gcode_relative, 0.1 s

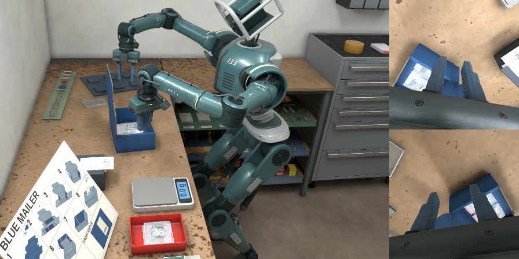R 500 -223 175, 5 13 -99, -91 41 0, 48. L 504 220 174, 5 -14 -99, 92 39 -1, 24. Base. Camera 749 1499 913, -28 -82 -50, -96 29 6

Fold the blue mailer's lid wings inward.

T1 G91 G1 X20.7 Y3.9 Z-0.9 A-0.6 B0.3 C5.6 S25.7
T2 G91 G1 X21.9 Y-4.4 Z-1.6 A0.1 B-0.1 C-5.8 S24.5
